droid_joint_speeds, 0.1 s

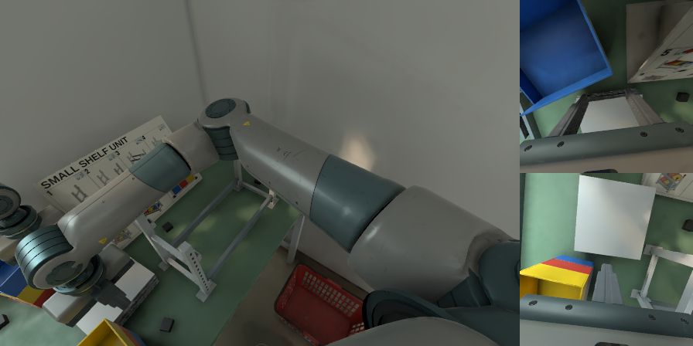R joints 86 -9 -103 103 -100 78 -101, 405 185 124, 5 4 -100, 58 -82 -1, 0. L joints 89 50 -108 101 -90 72 -95, 583 311 101, -6 -4 -100, 58 -82 0, 80. Torso joints 752. Base. Head -26 45. Camera 130 -32 700, 64 -31 -70, -44 -90 0

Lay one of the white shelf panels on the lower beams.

[-0.03, -0.01, -0.03, -0.01, -0.03, -0.01, 0.01, 1.00, 0.00, 0.00, 0.00, 0.00, 0.00, 0.00, 0.00, 0.37, 0.000, 0.000, 0.000, 0.00, 0.00, 0.00]
